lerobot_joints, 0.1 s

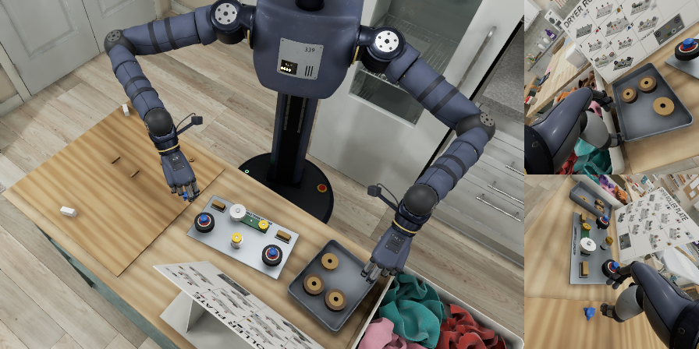R joints 57 69 -69 116 74 -49 2, 483 -237 91, 1 0 -100, 72 70 1, 37, tips 15 21 125, 24 73 126, 6 73 125, -10 40 66, -21 39 59. L joints 63 61 -65 96 68 -56 15, 598 308 120, 0 0 -100, -95 33 0, 52, tips 15 -13 125, 24 -80 125, 6 -80 125, -10 -40 66, -21 -39 59. Torso joints 711. Base. Camera 1061 75 1075, -57 -9 -82, -23 97 5
{"right_j1.pos": 57.1, "right_j2.pos": 69.1, "right_j3.pos": -69.2, "right_j4.pos": 116.1, "right_j5.pos": 73.9, "right_j6.pos": -48.5, "right_j7.pos": 1.8, "right_grip.pos": 39, "right_thumb_x.pos": 15.1, "right_thumb_y.pos": 21.0, "right_thumb_z.pos": 124.6, "right_index_x.pos": 24.0, "right_index_y.pos": 73.2, "right_index_z.pos": 125.8, "right_middle_x.pos": 6.0, "right_middle_y.pos": 72.9, "right_middle_z.pos": 125.4, "right_ring_x.pos": -10.0, "right_ring_y.pos": 40.3, "right_ring_z.pos": 65.7, "right_little_x.pos": -21.4, "right_little_y.pos": 38.6, "right_little_z.pos": 59.1, "left_j1.pos": 62.6, "left_j2.pos": 60.9, "left_j3.pos": -64.9, "left_j4.pos": 95.8, "left_j5.pos": 68.0, "left_j6.pos": -56.0, "left_j7.pos": 15.5, "left_grip.pos": 54, "left_thumb_x.pos": 15.0, "left_thumb_y.pos": -13.3, "left_thumb_z.pos": 124.5, "left_index_x.pos": 24.2, "left_index_y.pos": -80.5, "left_index_z.pos": 125.4, "left_middle_x.pos": 6.5, "left_middle_y.pos": -80.3, "left_middle_z.pos": 125.3, "left_ring_x.pos": -10.0, "left_ring_y.pos": -40.2, "left_ring_z.pos": 65.9, "left_little_x.pos": -21.2, "left_little_y.pos": -38.8, "left_little_z.pos": 59.5, "t1.pos": 711.1, "forward.pos": 0.0, "left.pos": 0.0, "turn_left.pos": 0.0}

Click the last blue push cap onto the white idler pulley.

{"right_j1.pos": 52.8, "right_j2.pos": 72.0, "right_j3.pos": -70.7, "right_j4.pos": 114.7, "right_j5.pos": 78.2, "right_j6.pos": -43.2, "right_j7.pos": -7.8, "right_grip.pos": 39, "right_thumb_x.pos": 14.8, "right_thumb_y.pos": 20.2, "right_thumb_z.pos": 124.6, "right_index_x.pos": 23.9, "right_index_y.pos": 73.3, "right_index_z.pos": 125.7, "right_middle_x.pos": 5.9, "right_middle_y.pos": 72.8, "right_middle_z.pos": 125.4, "right_ring_x.pos": -10.0, "right_ring_y.pos": 40.3, "right_ring_z.pos": 65.9, "right_little_x.pos": -20.4, "right_little_y.pos": 38.7, "right_little_z.pos": 58.7, "left_j1.pos": 62.6, "left_j2.pos": 60.8, "left_j3.pos": -64.9, "left_j4.pos": 95.7, "left_j5.pos": 68.0, "left_j6.pos": -56.0, "left_j7.pos": 15.4, "left_grip.pos": 54, "left_thumb_x.pos": 15.0, "left_thumb_y.pos": -12.9, "left_thumb_z.pos": 124.6, "left_index_x.pos": 24.2, "left_index_y.pos": -80.5, "left_index_z.pos": 125.4, "left_middle_x.pos": 6.5, "left_middle_y.pos": -80.2, "left_middle_z.pos": 125.2, "left_ring_x.pos": -10.1, "left_ring_y.pos": -40.9, "left_ring_z.pos": 65.8, "left_little_x.pos": -21.5, "left_little_y.pos": -39.5, "left_little_z.pos": 58.6, "t1.pos": 711.0, "forward.pos": 0.0, "left.pos": -0.1, "turn_left.pos": 0.0}
